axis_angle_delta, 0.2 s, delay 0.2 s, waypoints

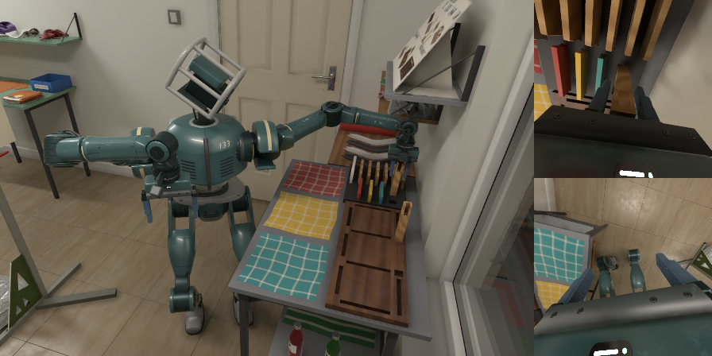R 403 -105 1023, 0 0 -100, 0 -100 0, 110. L 72 767 879, 2 -1 -100, 45 89 0, 42. Base. Camera 1220 -7 1629, -84 16 -52, 18 98 2

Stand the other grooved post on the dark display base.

right position: 0.0 0.0 0.0
left position: 0.1 0.0 0.0; gripper: 0.0
base: 0.0 0.0 0.0
